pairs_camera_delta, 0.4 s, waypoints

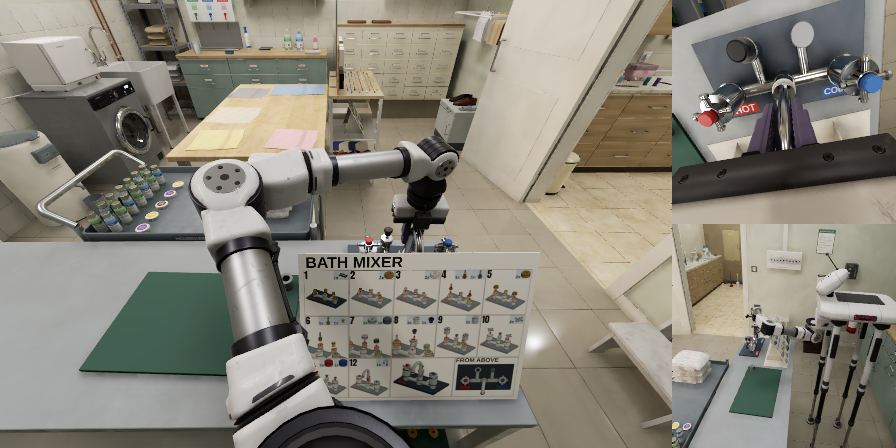R 184 35 644, 0 70 72, 100 2 -2, 19. Base. Camera 1461, 0 -75 -66

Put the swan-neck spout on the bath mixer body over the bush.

position x=+0 y=+0 z=+0 grip=+18 | base forward=+0 left=+0 turn_left=+0.0
